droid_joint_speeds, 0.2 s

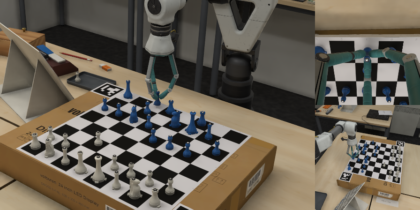R joints 117 45 -107 126 100 -80 29, 511 -130 144, 0 0 -100, 66 75 0, 6, tips 0 -10 199, 8 5 199, -8 4 199. Torso joints 253. Base. Camera 1760 398 815, -82 -35 -46, -41 91 4

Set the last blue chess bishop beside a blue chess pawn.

[0.03, 0.01, 0.04, -0.02, 0.06, -0.05, -0.03, 1.00, 0.000, 0.000, 0.000, 0.000, 0.000, 0.000, 0.000, 0.000, 0.000, 0.000, 0.000, 0.000, 0.00]
